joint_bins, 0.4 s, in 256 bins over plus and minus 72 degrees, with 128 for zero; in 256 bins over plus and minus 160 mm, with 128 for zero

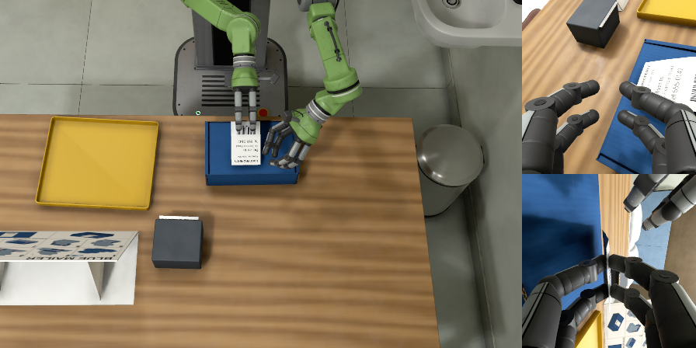R joints -42 -23 50 75 -32 -62 70, 571 43 958, 92 2 -39, 39 1 92, 0, tips 18 -6 146, 18 6 146, -18 6 146, -18 -5 146. L joints 8 3 62 38 71 -95 39, 670 115 979, 44 -61 -66, -89 -39 -22, 20, tips 18 18 147, 18 -18 147, -18 -19 146, -18 18 147. Torso joints 732. Base. Camera 1328 12 2399, -40 4 -92, 2 100 4

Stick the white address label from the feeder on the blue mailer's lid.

132 130 136 121 157 110 117 1 128 128 128 128 128 128 128 128 128 128 128 128 119 123 126 131 120 140 128 41 128 128 128 128 128 128 128 128 128 128 128 128 128 128 128 128
